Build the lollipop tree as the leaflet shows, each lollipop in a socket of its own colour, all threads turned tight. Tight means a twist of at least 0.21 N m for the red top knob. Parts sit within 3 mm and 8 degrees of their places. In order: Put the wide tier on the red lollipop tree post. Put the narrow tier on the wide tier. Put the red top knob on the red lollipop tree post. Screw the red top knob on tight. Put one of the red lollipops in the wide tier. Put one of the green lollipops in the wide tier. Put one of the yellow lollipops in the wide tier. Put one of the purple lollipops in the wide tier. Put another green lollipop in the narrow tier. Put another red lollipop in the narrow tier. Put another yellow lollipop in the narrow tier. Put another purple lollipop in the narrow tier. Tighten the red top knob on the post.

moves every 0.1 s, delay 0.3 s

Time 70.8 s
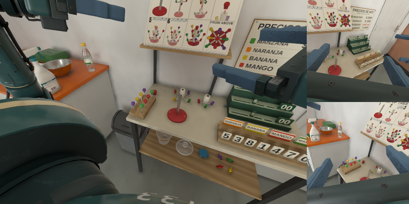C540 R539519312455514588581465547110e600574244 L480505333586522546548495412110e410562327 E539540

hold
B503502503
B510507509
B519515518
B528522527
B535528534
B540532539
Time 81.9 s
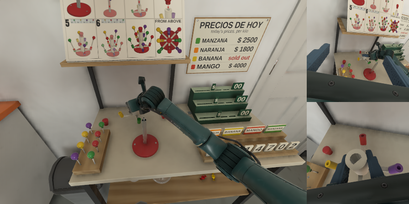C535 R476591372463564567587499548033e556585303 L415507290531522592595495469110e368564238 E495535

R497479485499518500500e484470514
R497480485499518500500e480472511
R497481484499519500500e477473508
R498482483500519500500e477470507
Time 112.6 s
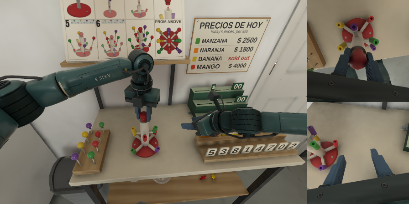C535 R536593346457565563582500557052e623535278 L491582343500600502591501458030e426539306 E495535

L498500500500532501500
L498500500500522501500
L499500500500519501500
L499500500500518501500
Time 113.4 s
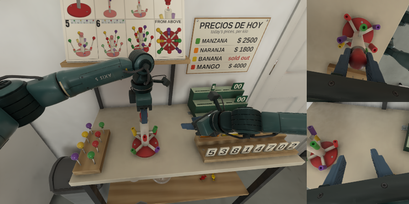C535 R536593346457565563582500557052e623535278 L491582343499600501508501400030e426539306 E495535

L499500501500555501500
L499500501500555501500
L499500501500555501500
L499500501500555500500
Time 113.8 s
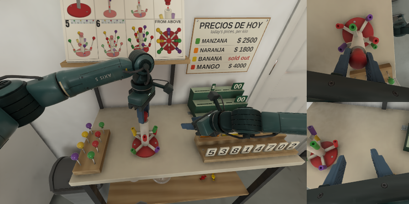C535 R536593346457565563582500557052e623535278 L491582343499600501451501413030e426539306 E495535

L499500501499556501500
L499500501499556501500
L499500501500555501500
L499500501500555501500
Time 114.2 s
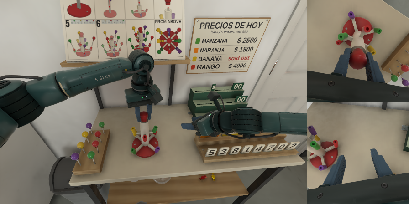C535 R536593346457565563582500557052e623535278 L491582343500600502401500487030e426539306 E495535

L499500501500555501500
L499500501500543501500
L499500501500521501500
hold
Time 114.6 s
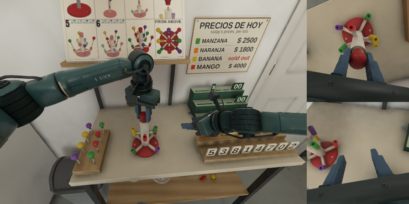C535 R536593346457565563582500557052e623535278 L491582343500600502417499555030e426539306 E495535

hold
L499500501500500501513
hold
hold
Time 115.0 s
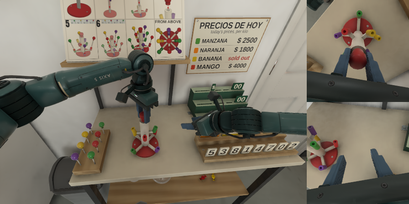C535 R536593346457565563582500557052e623535278 L491582343500600501436499577030e425539306 E495535

hold
L501500500500496500500
L500500500500477500500
L500499500500456500500
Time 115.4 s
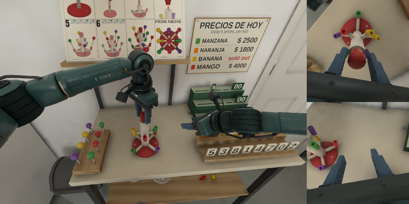C535 R536593346457565563582500557052e623535278 L491582343499600501436498577043e426538306 E495535

L500499499501447500500
L500499499501445500500
L500500500500445499500
L500500501500445499500
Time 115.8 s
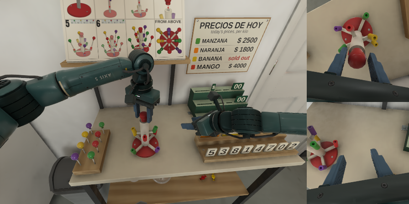C535 R536593346457565563582500557052e623535278 L491582343499600501410499543043e426538306 E495535

L500500500500444500500
L500499500500444500500
L500499500501445500500
L500500500501445500500
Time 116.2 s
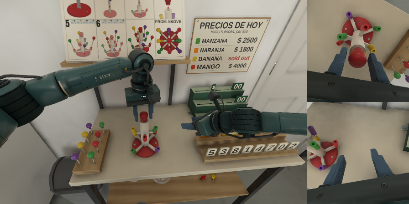C535 R536593346457565563582500557052e623535278 L491582343499600502407500463043e426538306 E495535

L500500500501445499500
L500500500500445499500
L500500500500444499500
L500500500500444500500
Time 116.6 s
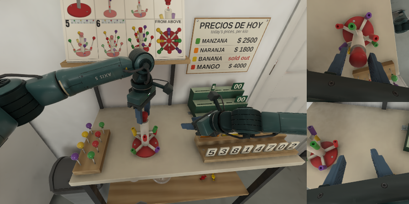C535 R536593346457565563582500557052e623535278 L491582343499600502464501407043e426538306 E495535

L500500500501445500500
L500500500501445500500
L500500500500445500500
L500500500500445499500
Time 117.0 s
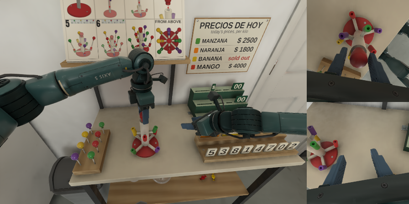C535 R536593346457565563582500557052e623535278 L491582343499600501544502410043e426538306 E495535

L500500500501444499500
L500500500501444500500
L500500500500445500500
L500500500500445500500
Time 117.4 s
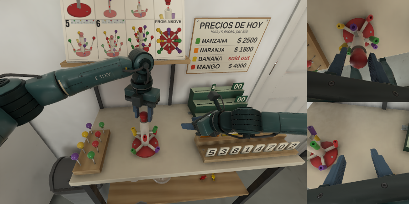C535 R536593346457565563582500557052e623535278 L491582343499600502596501471043e426538306 E495535

L500500500500445500500
L500500500500445500500
L500500500501444499500
L500500500501444500500
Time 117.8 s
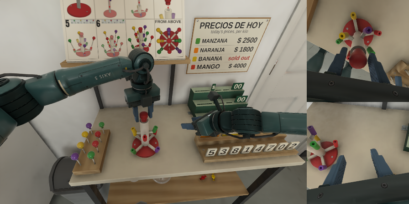C535 R536593346457565563582500557052e623535278 L491582343499600502586500550043e426537306 E495535

L500500500500445500500
L500500500500449500500
L500500500500467500500
hold
